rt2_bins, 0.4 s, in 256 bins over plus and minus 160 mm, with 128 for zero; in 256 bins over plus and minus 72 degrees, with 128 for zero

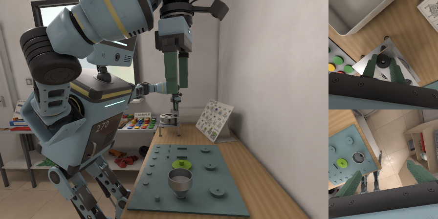R 569 -349 493, 0 0 -100, 0 -100 0, 110. L 295 786 185, 0 0 -100, 78 -63 0, 31. Base. Camera 644 -705 517, -29 93 -21, 96 29 -4

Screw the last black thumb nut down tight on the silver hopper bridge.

0 128 128 128 128 128 128 0 129 128 128 128 128 127 149 128 128 128
